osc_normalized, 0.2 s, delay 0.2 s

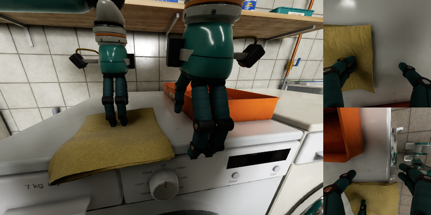R 361 -95 28, 23 0 -97, -97 1 -23, 97, tips 0 -58 146, 12 57 146, -12 56 147. L 476 40 27, 14 0 -99, 99 0 14, 99, tips 0 59 146, 12 -57 146, -12 -57 147. Base. Head -10 18. Camera 189 -16 118, 94 -16 -31, -17 -99 0

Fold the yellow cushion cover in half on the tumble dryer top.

[0.000, 0.000, 0.000, 0.000, 0.000, 0.000, -0.55, 0.000, 0.000, 0.000, 0.000, 0.000, 0.000, 0.000, 0.000, 0.000, 0.024, 0.001, 0.000, -0.001, 0.012, 0.000, -0.56, 0.000, 0.000, 0.000, 0.000, 0.000, 0.000, 0.000, -0.008, 0.002, 0.000, 0.000, 0.000, 0.000, 0.000]
